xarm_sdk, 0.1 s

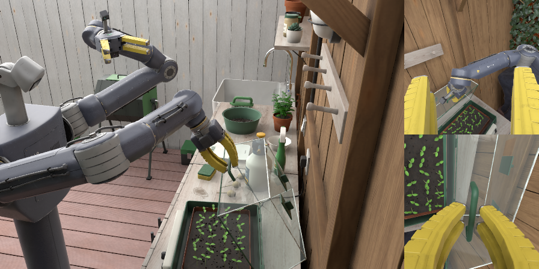R 689 105 1246, 57 8 -82, 81 12 57, 19. L 346 169 1573, 79 -61 -7, -61 -79 -4, 110. Camera 861 -911 1864, -22 87 -44, 97 25 0
right.set_servo_cartesian([689.0, 105.3, 1246.3, 145.0, 0.2, 98.5])
right.set_gripper_position(145)
left.set_servo_cartesian([345.7, 168.7, 1572.6, -148.1, -85.3, -69.7])
left.set_gripper_position(849)

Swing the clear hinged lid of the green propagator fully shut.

right.set_servo_cartesian([691.5, 105.8, 1243.0, 144.7, 0.1, 98.5])
right.set_gripper_position(0)
left.set_servo_cartesian([345.5, 168.8, 1572.6, -148.0, -85.3, -69.8])
